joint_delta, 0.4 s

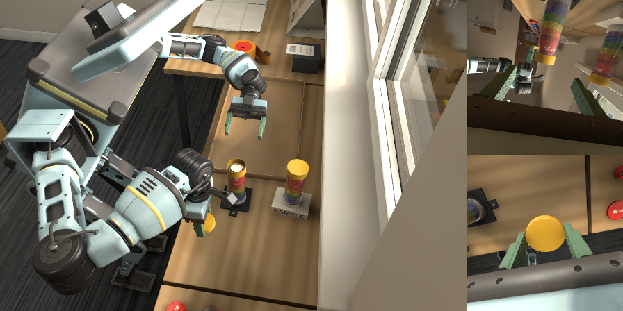R joints 130 65 -90 123 95 -93 58, 438 -294 138, 6 0 -100, 0 -100 0, 58. L joints 88 44 -63 107 130 -39 118, 491 24 163, 0 -98 -18, 100 0 0, 90. Torso joints 340. Base. Camera 614 -846 1002, -12 67 -73, 98 17 0

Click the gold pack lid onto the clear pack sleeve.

R539322519485471511662490 L497500500498501500497500 T502 B500500500
